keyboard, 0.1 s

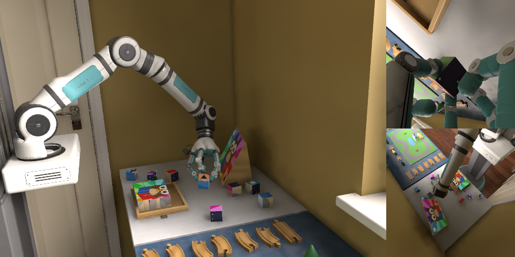R 14 534 1236, -5 80 -60, 100 3 -5, 36, tips 0 -32 146, 26 -8 108, 13 19 147, -13 19 147, -25 -8 108. Base. Camera 631, -2 27 96, 100 6 0

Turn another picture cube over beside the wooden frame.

> f18 s5 k1 l1 x15
